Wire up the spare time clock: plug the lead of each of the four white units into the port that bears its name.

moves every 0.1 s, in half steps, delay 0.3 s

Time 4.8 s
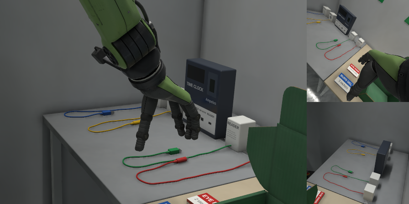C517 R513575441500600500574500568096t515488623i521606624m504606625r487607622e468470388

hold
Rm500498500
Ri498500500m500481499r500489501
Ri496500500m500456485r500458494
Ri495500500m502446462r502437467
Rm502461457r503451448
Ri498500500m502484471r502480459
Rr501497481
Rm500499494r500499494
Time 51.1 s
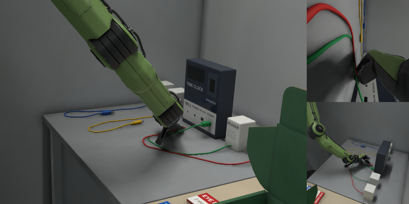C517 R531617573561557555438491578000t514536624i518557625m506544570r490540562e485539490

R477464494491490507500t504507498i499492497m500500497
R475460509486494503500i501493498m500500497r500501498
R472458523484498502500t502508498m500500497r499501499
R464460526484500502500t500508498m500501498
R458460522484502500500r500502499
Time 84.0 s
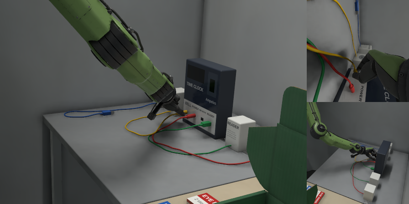C517 R534608588572558539454497589000t521540623i516559625m507545563r490543556e485540495

R515502505500500498500
R506502503498500500500
R500504500498500500500
R496504498498500500500t499530485i506469484
R496502498t500511496i502489496
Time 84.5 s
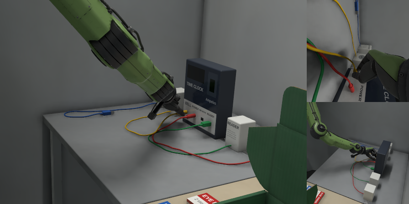C517 R534608588572557540453497588000t522540623i516559625m507545563r490543556e486539494

Rt501500500i500501500
Rt502499500i500502500
Rt502497500i500502500
Rt501497499i500503499
Rt497493500i500504500m500498503r500498504
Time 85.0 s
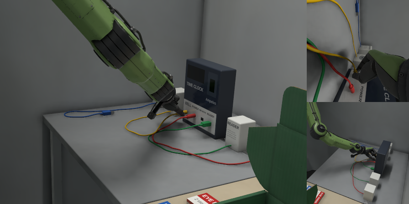C517 R534608588571558539453498588000t521538624i515561625m507545563r490543556e486539493

Rt495494500m500499503r500499505
R498498500t495495501i500500501m500499507r500500506
R492500497500498502500t496498501m500501505r500499506
R485502493498498502500m500500503
R485502491m500500502r500499503
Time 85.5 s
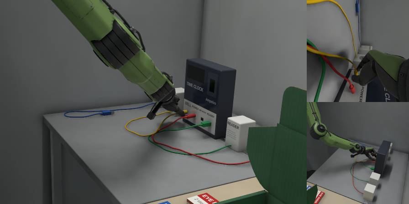C517 R533608588571558539453498588009t519530624i515566625m507544566r490542560e486539493

R487500493498498502500m500500502
Rm500500502
Rm500500502
Rm499500502
hold
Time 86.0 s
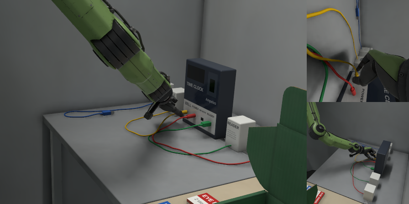C517 R530609587570560539452498588010t516529625i516565626m507544572r490540565e486538491

Rt499505500i500494500m500500501
Rt499506500i500493500
Rt500506500i501493500
Rt500501499i500497499
Rt501506498i501492497m500500499
Ri501492497m500500497r500500497
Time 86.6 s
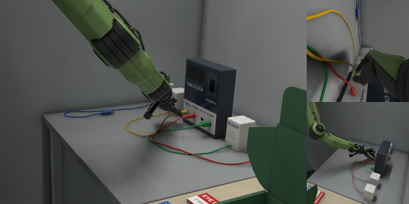C517 R530608587570560539452498588002t515534625i516559626m506543574r490540566e486538491

Rt500506498
R502500500m500500497r500500497
R506498501m500500497r500500497
R508496503500500498500m500500497r500501498
R511496505t500504499
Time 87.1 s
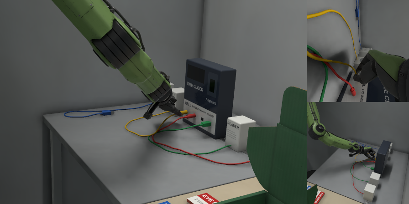C517 R530609587570560539452498588000t515537623i516555625m506544571r490541563e486538491

R513498505502502498500
R517498506t499505499
Ri500497499m500500501r500500501
Ri500497499
hold
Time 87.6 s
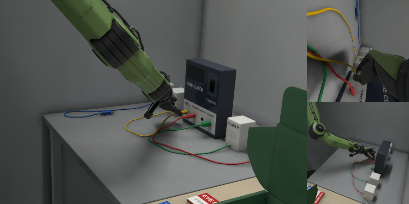C517 R531608587570559539453498588000t517535624i517553624m507544568r490541561e486539492

Rm500500501
Rr500499501
R517500506
R519502508
R521502508502502498500
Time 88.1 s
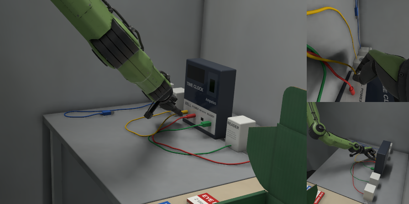C517 R531608587570559539453498588000t517535624i517553624m507544570r490541562e486539492

R525502507
hold
hold
hold
R512504503
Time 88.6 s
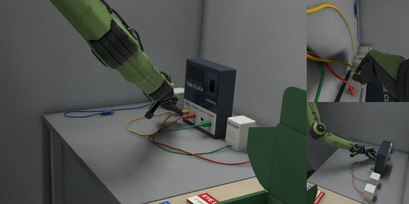C517 R532608588571559539453497588000t518535624i517554624m507544570r490540562e486539493

R508504499498498498500
R502502498498498500500
R496502496t499504499
Rt500501500i500499500
R498502498500500500500t501499500i500500499
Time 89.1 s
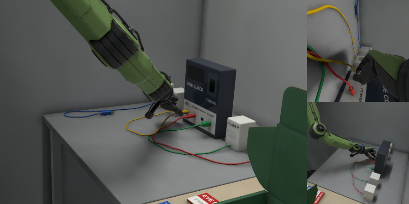C517 R531608588571559539453498588000t517536624i516554624m507544570r490540562e486539493

Rt502497500i500502500
Rt502496500i500503500
Rt501495500i500504500
Rt499496500i499506500m500500502r500500502
Rt498497500i499506501r500500503
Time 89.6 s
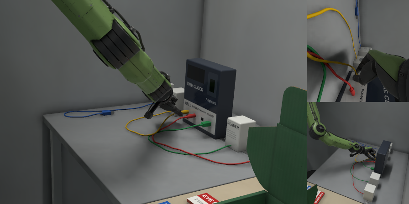C517 R531608587570560539452498588002t518533624i516556624m507544570r490540562e486539492

Ri499505501m500500502
Rt498499500i499503501m500500502r500500502
R498496500
R494488497498498500500i500501500m500500502
R487476491496496500500i500501500
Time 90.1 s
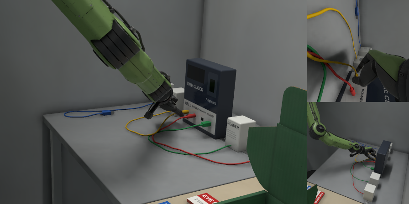C517 R531608587570560539452498588010t516529624i515564625m507544573r490540565e486539492

R479462488496490500500
R471450489494482497500
R463450490493478495500
R459458492494476497500
R465470494496480496500
